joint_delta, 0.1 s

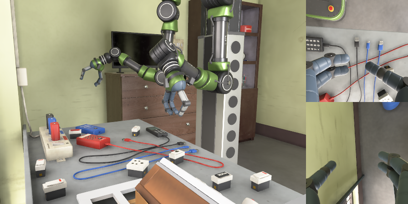R joints 39 -2 122 32 -60 133, 504 -488 900, 43 -27 -86, -90 -9 -42, 82, tips 0 -50 146, 12 49 147, -12 49 147. L joints 12 -9 126 -45 -105 -118, 361 364 827, -6 5 -100, -3 100 5, 27, tips 0 23 130, 12 -21 131, -12 -22 131. Torso joints 557. Base. Camera 782 1070 1003, -42 -90 -16, -91 42 0

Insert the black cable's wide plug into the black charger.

R500500500500500500501t500500500i500500500m500501500 L506501422521516550499t500500500i500500500m500500500 B500500500
